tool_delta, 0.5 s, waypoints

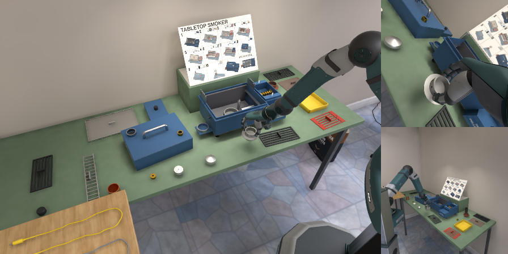R 262 854 857, 0 100 1, -70 0 71, 46, tips 15 16 124, 23 77 125, 5 76 125. Base. Camera 960, -2 69 72, 100 3 0

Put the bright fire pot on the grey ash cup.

R482536404500501504485t502531492i498484497m500483495 B500500500
